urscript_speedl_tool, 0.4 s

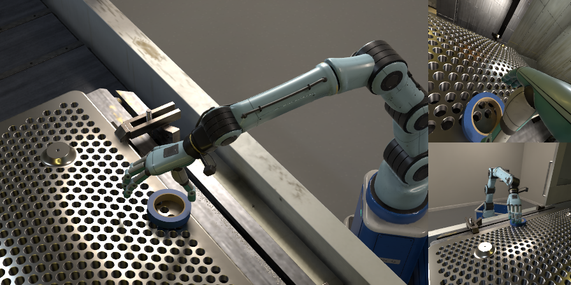R -115 1408 1112, -13 99 -10, -99 -13 -1, 114, tips 18 -24 140, 25 135 142, 5 136 142, -15 136 138, -33 131 117. Camera 2446, 1 74 68, 100 -2 0

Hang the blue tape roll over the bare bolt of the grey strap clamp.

speedl(in_tool([0.009, -0.024, -0.001, 0.02, -0.02, 0.00]), a=5)
rq_move(0)
set_thumb([0.000, 0.000, 0.000])
set_index([0.000, 0.000, 0.000])
set_middle([0.000, 0.000, 0.000])
set_ring([0.000, 0.000, 0.000])
set_little([0.000, 0.000, 0.000])
